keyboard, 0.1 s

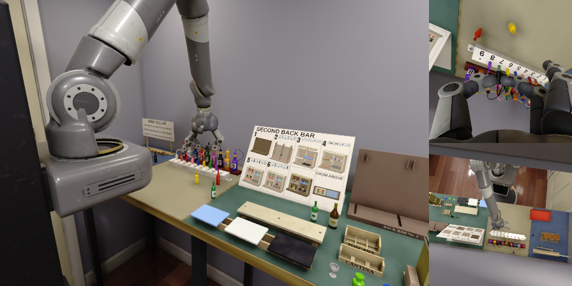R -34 263 940, 4 95 29, -98 -2 20, 5, tips 0 -19 158, 30 95 176, 0 9 160, -30 94 176. Base. Camera 1275, 0 25 97, 100 -1 0

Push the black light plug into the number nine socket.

> d13 f3 w2 i4 q1 l1 x5 thumb 0 1 -1 middle 0 -2 -2
